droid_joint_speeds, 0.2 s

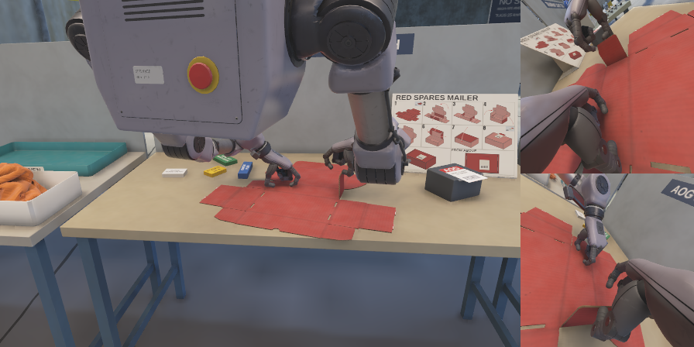R joints 32 5 56 -134 69 109, 612 -103 74, 7 12 -99, 50 86 14, 22, tips 21 23 105, 24 76 110, 5 43 74, -11 40 67, -27 37 60. L joints 33 2 44 -142 63 105, 600 92 1, 1 -1 -100, -49 87 -1, 30, tips 15 -16 109, 24 -79 110, 5 -43 74, -11 -40 66, -27 -37 59. Torso joints 505. Base. Camera -513 -313 520, 85 37 -37, 38 -92 -4

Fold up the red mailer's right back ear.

[0.04, -0.21, -0.15, -0.17, -0.17, 0.00, 0.71, -0.003, -0.003, 0.006, 0.000, 0.000, 0.000, 0.000, 0.000, 0.000, 0.000, 0.000, 0.000, 0.000, 0.000, 0.000, 0.03, -0.01, -0.05, 0.00, -0.02, -0.01, 0.67, 0.000, 0.000, 0.000, 0.000, 0.006, 0.001, 0.000, 0.000, 0.000, 0.000, 0.000, 0.000, 0.000, 0.000, 0.000, 0.000, 0.000, 0.001, 0.00]
